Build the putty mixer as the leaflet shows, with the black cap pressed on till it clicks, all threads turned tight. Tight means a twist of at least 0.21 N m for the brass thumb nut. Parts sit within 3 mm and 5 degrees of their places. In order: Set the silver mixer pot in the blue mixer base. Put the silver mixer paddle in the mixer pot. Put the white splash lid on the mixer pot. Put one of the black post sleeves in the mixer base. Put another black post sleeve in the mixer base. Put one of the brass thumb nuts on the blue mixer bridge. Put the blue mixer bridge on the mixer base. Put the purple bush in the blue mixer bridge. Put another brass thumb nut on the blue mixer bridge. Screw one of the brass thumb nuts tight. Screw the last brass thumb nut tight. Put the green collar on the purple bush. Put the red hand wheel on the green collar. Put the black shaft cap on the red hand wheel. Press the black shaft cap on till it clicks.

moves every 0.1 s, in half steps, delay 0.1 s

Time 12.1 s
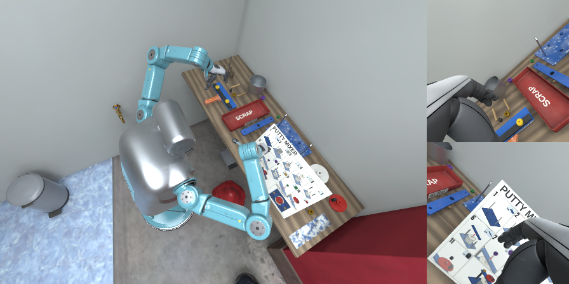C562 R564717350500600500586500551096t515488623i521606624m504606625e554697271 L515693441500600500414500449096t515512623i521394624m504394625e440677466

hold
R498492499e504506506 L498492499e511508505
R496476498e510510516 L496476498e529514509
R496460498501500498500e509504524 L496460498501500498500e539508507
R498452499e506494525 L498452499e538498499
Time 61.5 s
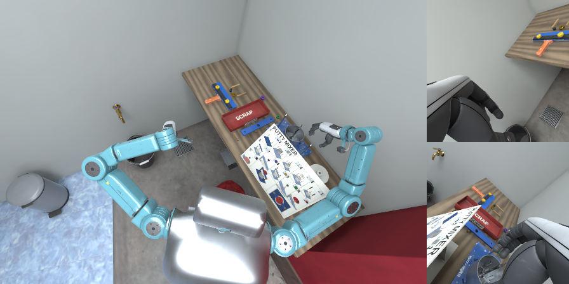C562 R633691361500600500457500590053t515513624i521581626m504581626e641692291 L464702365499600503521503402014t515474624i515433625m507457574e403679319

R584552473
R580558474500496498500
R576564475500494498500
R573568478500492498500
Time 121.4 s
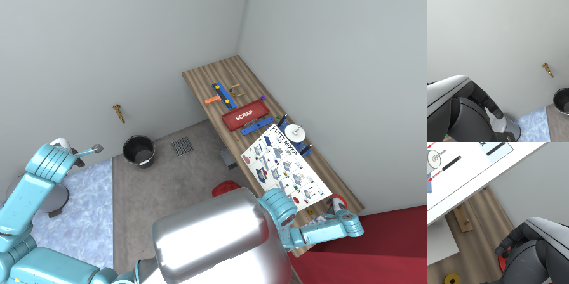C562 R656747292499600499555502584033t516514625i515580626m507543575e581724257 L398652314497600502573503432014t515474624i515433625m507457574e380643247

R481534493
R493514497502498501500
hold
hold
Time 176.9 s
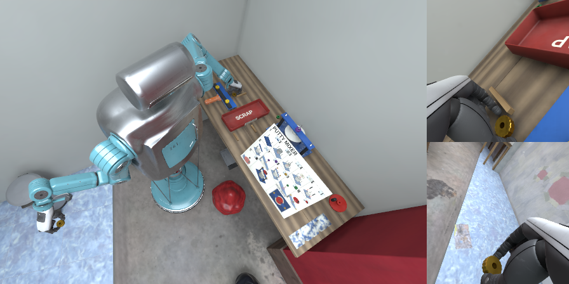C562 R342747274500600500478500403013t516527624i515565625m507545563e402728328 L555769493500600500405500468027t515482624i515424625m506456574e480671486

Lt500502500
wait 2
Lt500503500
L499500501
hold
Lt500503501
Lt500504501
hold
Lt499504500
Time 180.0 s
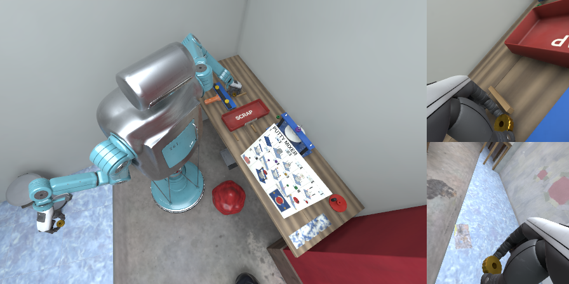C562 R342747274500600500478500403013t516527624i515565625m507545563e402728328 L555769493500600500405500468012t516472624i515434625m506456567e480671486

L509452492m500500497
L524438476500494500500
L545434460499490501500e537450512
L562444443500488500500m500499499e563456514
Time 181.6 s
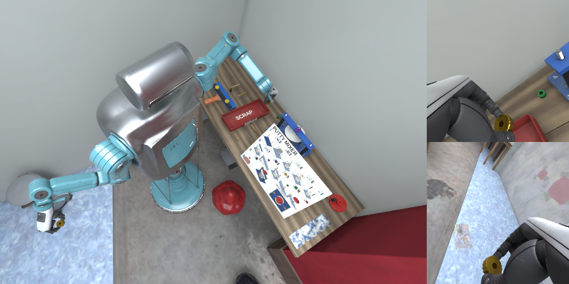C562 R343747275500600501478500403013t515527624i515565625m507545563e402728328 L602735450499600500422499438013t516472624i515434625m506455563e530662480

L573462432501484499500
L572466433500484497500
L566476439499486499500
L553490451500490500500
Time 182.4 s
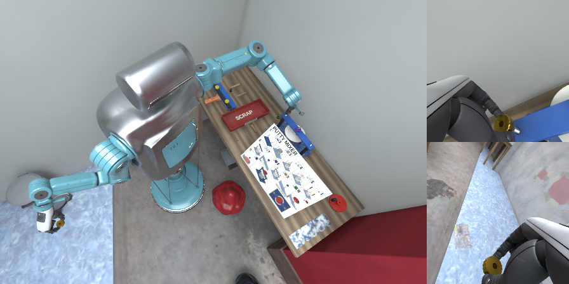C562 R343747274500600501478500403013t514527624i515565625m507545563e402728328 L626726428499600500433499426013t516472624i515434625m506455563e557655457

hold
L500500500500498500500
L503502500
L503506500
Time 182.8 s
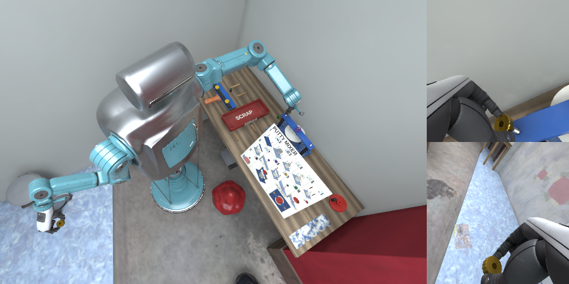C562 R342747274500600500478500403013t515527624i515565625m507545563e402728328 L626727428500600499433499426013t516472624i515434625m506455563e557655457

L503510500
L501512501
L500512500
L500512500
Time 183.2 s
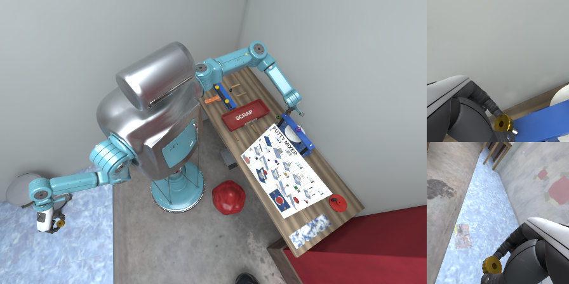C562 R342747274500600500478500403013t515527624i515565625m507545563e402728328 L626728428500600499434499425013t516472624i515434625m506455563e558655456

L500512500
L500512500
L500512500
L501512501e504496496
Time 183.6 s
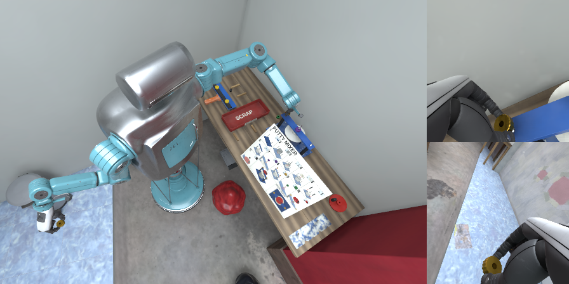C562 R342747274500600500478500403013t515527624i515565625m507545563e402728328 L626731428500600500434499425013t516472624i515435625m506455563e558656455

L501512501t500484496
L501510499
L500508500
L500500500
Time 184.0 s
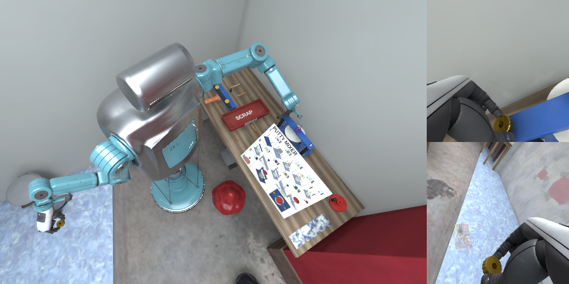C562 R342747274500600501478501403013t515527624i515565625m507545563e402728328 L626733428500600500434499425013t515473624i515435625m506455563e559655454

hold
hold
hold
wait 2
L500500500500508500500
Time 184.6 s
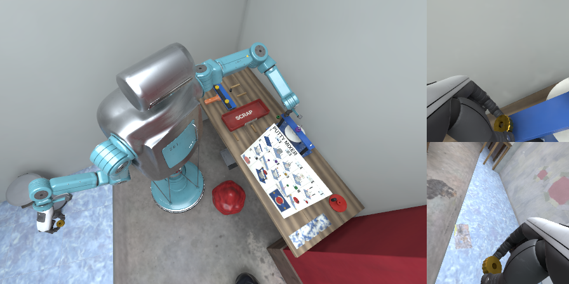C562 R342747274500600500478500403013t515527624i515565625m507545563e402728328 L626733428500600500434499425013t515473625i515435625m506455563e559655454

L500502500500544500500
L501500499500586500500
L500500500499608499500
Rt503515495 L500500500499610499500
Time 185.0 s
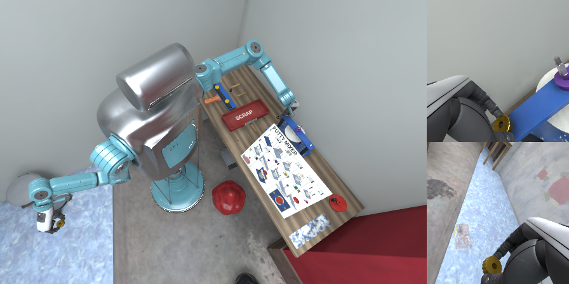C562 R342747274500600500478500403013t515527624i515565625m507545563e402728328 L626733428499600500410499457013t515473625i515435625m506455563e554657461

L500500500499596499500
L500502500500580500500
L500502500500572500500
L500500500500566500500
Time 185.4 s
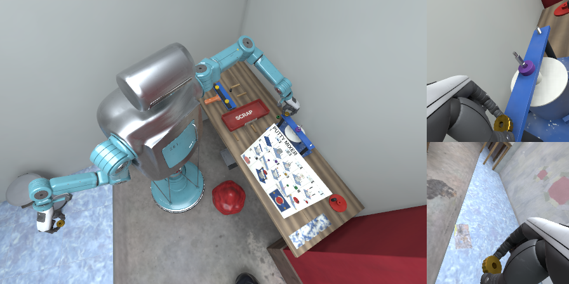C562 R342747275500600500478500403013t516527624i515565625m507545563e402728328 L626733428499600500402499520013t515473625i515435625m506455563e546659470

L500500500499564499500
L500502500500562500500
L500500500501562499500
L500500500501566499500
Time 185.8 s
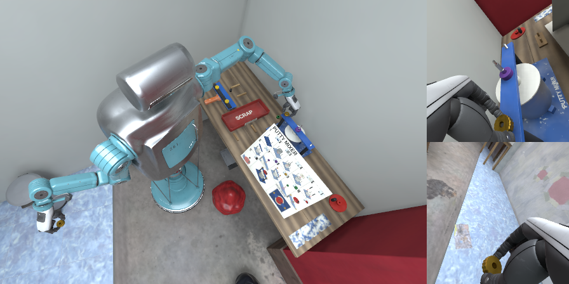C562 R342747275500600500478500403013t516527624i515565625m507545563e402728328 L626733428499600500420500561013t516473625i515435625m506455563e546659469

L500500500500572500500
L500500500500570500500e538512455
L500500500499546499500
hold
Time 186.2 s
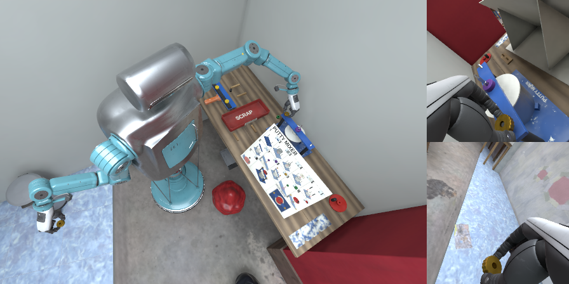C562 R343747274500600501478501403013t516527624i515565625m507545563e402728328 L626733428500600500456500590013t517473625i516435625m506455563e553659463

L499500499
hold
hold
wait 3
L500500497
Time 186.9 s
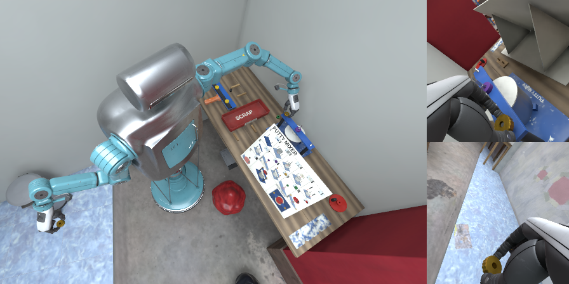C562 R342747275500600500478500403013t516527624i515565625m507545563e402729328 L626733428500600500459500591013t516473625i515435625m506455563e554660461

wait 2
L501502499t499492498i501508498
Lt501500500i500500501
Lt500501500i500499500
Lt500501500i500498500
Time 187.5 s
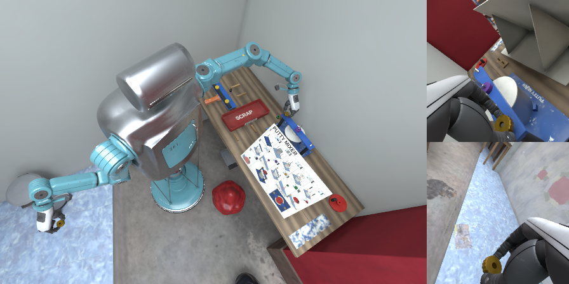C562 R342747274500600500478500403013t516527624i515565625m507545563e402729328 L626733428500600500459500591015t516475625i515434626m506455563e554660461

Rt501515496 Lt500501500i500498500
Lt500502500i500497500
Lt499508500i500492500m500501504
Lt499511499i500490500m500502507
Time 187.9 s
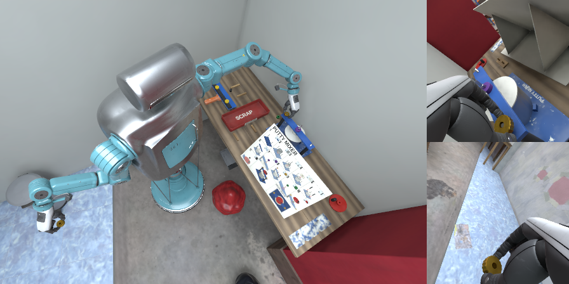C562 R342747275500600500478500403013t516527624i515565625m507545563e402729328 L626734428500600500459501591019t516477625i515432626m506455563e554660461

Lt499507500m500502508
Lm500500506
Lt500499500m500499504
Lm500499503
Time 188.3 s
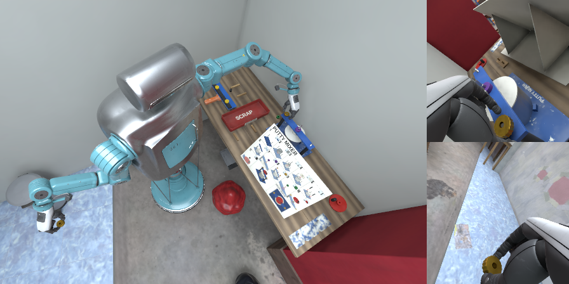C562 R342747275500600500478500403013t516527624i515565625m507545563e402729328 L626734428500600500459501591031t515485625i515423626m506457572e554660461

hold
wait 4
L496502510
L491502520501500501500
L483502519
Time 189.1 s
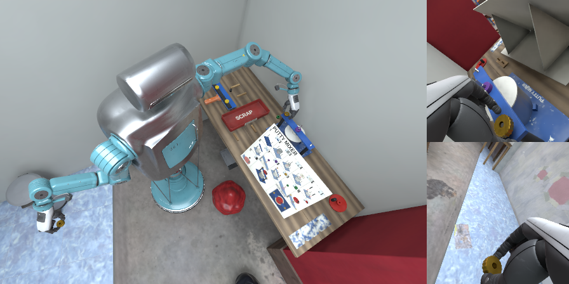C562 R342747274500600500478500403013t516527624i515565625m507545563e402729328 L626734428500600500459500591030t515484625i515423626m506456574e554660461

L476502509
L474502508
L476500512
L483500519i500504499
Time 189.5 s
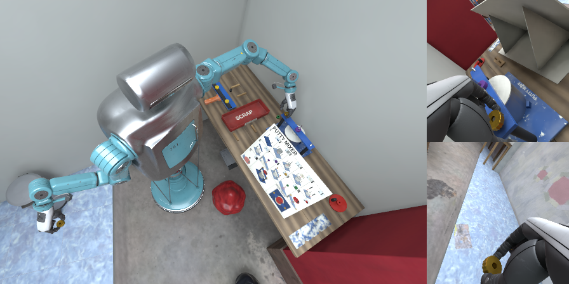C562 R342747274500600500478500403013t516527624i515565625m507545563e402729328 L622734431500600500459500591032t515484625i515419626m506456574e550660465

L490500524i500505499
L495500527i500507499
L504500530
L514500529i499508500
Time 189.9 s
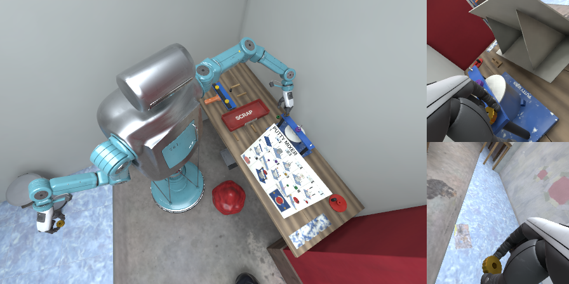C562 R342747274500600501478501403013t516527624i515565625m507545563e402729328 L619734434499600500460500592032t515484625i516419625m506456574e548659468

L524502524
L531502518
L532502505i497498500
L528502495i497494500
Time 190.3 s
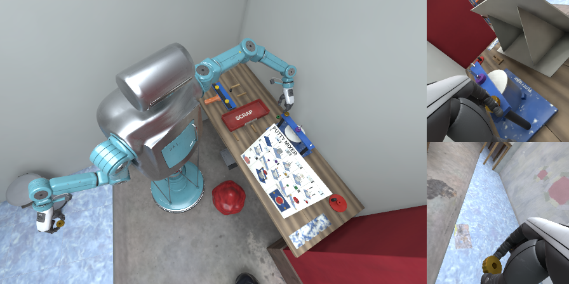C562 R342747275500600500478500403013t516527624i515565625m507545563e402729328 L621734439500600500460500592026t515484625i517430625m506456574e550660466

L526502486i497492500
L520502478i498490501
L515502472i498489501
L506500469i499489501
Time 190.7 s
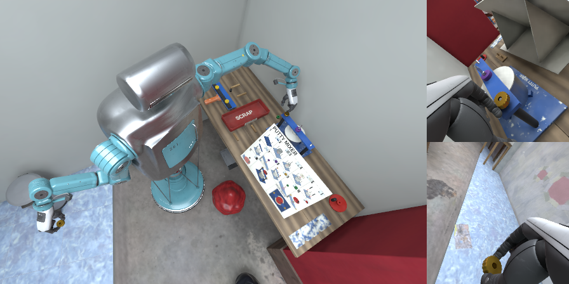C562 R343747275500600500478500403013t516527624i515565625m507545563e402729328 L626734438500600500459500591026t515484625i514429625m506456574e554661461

L496500470i500491500
L488500473
L483500483i501499500
L480500488i501504500
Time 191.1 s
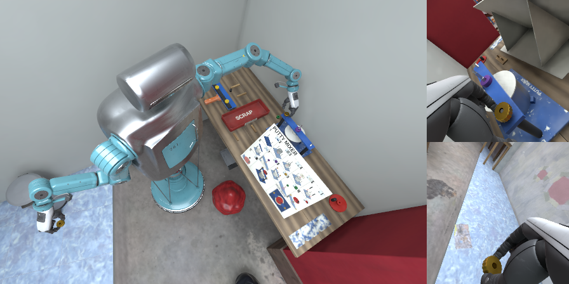C562 R342747274500600501478500403013t516527624i515565625m507545563e402729328 L626734433500600500459500591032t515484625i514417625m506456574e554661461

L477500494i501505500
L477500502
L477498511i501504500
L483500519i501506500
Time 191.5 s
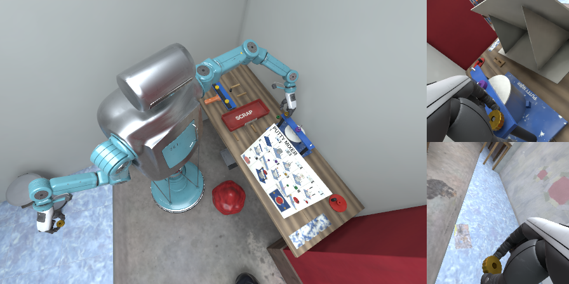C562 R342747274500600500478500403013t516527624i515565625m507545563e402729328 L622734431500600500459500591032t515484625i514418625m506456574e550660465

L487500524i501507500
L495502527i501508500
L504502530i500509499
L514502529i499508499
